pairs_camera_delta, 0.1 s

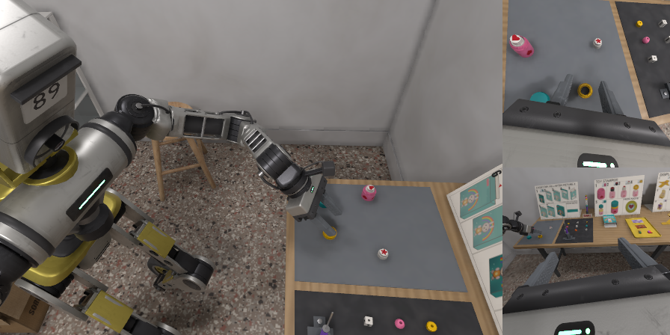R -300 268 328, 97 17 17, 2 65 -76, 110. L 190 124 734, 68 66 32, -40 70 -59, 48. Base. Camera 691, -6 -67 -74

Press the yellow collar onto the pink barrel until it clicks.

R: position x=+0 y=+0 z=+0 | L: position x=-5 y=+4 z=-2 rotation rx=-0.2 ry=+0.1 rz=+0.7
